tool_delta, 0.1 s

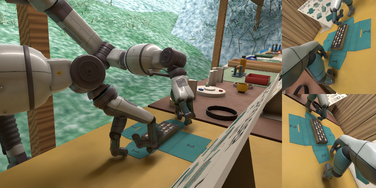R 7 326 538, 12 98 -16, 97 -8 21, 30, tips 24 23 134, 24 93 137, 9 55 93. L 174 329 780, 19 98 -4, -18 8 98, 30, tips 23 -23 134, 24 -93 136, 9 -54 93. Base. Camera 335, 1 28 96, 100 -5 0

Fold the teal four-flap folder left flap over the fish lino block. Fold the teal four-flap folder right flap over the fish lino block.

R500500502500500500501t500499500i500500500m500500500 L500500502500500500499t500500500i500500500m500500499 B500500500
